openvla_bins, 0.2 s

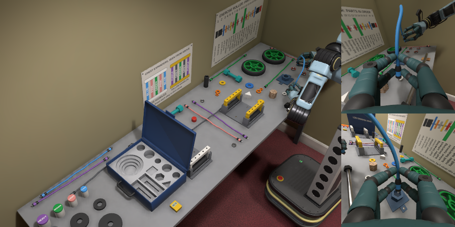R 850 -344 2238, -96 27 7, -19 -82 54, 1, tips 19 -9 132, 19 8 132, -19 12 130, -19 -12 130. L 755 -162 2069, 18 -65 74, 95 30 3, 1, tips 19 7 132, 19 -10 132, -19 -11 131, -19 12 130. Base. Camera 1447, 0 -73 -68

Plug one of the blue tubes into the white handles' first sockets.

122 126 119 118 117 146 0 128 128 128 128 128 128 128 128 128 128 128 128 129 127 124 133 125 116 0 128 128 128 128 128 128 128 128 128 128 128 128 128 128 128
